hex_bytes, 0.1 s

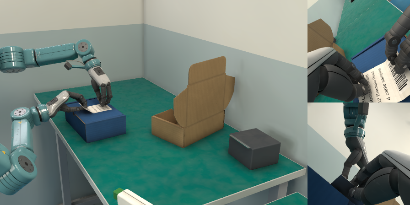R -267 479 1234, 76 47 45, 41 -88 24, 0, tips 16 42 124, 22 53 125, 5 53 124. L -198 479 1278, 4 100 -4, -71 6 70, 0, tips 15 -43 124, 21 -53 125, 4 -50 125. Base. Camera 1374, 0 35 94, 100 0 0

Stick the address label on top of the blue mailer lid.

800800800800800800FFF800800800800800800800800800801801836800800800FFF800800800800800800800800800800800800
